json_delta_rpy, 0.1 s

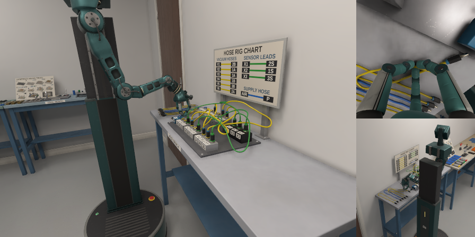R 8 453 901, 0 12 -99, -12 -99 -12, 5, tips 0 -12 152, 9 5 151, -8 5 151. Base. Camera 1078 65 1230, -91 30 -30, 33 94 -6

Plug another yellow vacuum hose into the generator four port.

{"arm": {"position": {"x": 0.0, "y": 0.1, "z": 3.0}, "grip": 0.00}}
